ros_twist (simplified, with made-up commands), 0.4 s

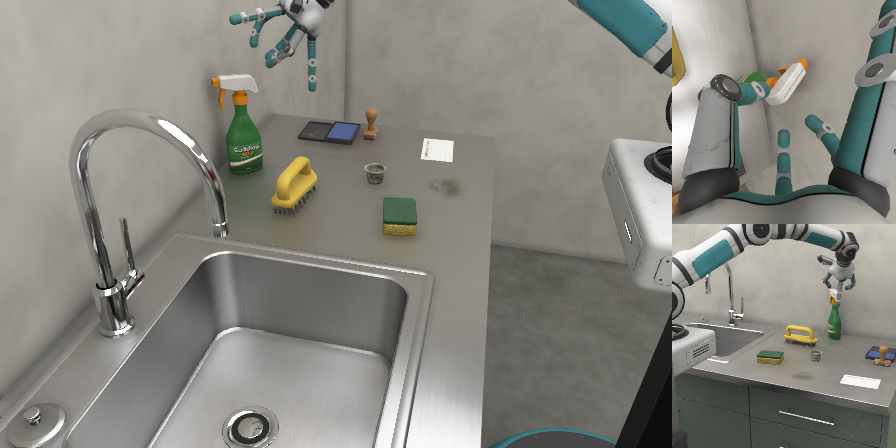R 834 -278 265, 63 31 -71, 55 -83 13, 60, tips 0 -39 147, 113 -37 129, 22 30 147, -22 30 147, -113 -37 129. Camera 396 866 607, 20 -82 -53, -97 -25 1

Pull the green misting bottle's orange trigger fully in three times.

twist: {linear: {x: 0.003, y: -0.001, z: -0.001}, angular: {x: 0.00, y: 0.00, z: 0.00}}
gripper: {position: 0.059}
thumb: {thumb_x: 0.000, thumb_y: 0.005, thumb_z: 0.005}
index: {index_x: 0.000, index_y: 0.000, index_z: -0.003}
middle: {middle_x: 0.006, middle_y: 0.011, middle_z: 0.005}
ring: {ring_x: -0.006, ring_y: 0.011, ring_z: 0.005}
little: {little_x: 0.000, little_y: 0.000, little_z: -0.003}
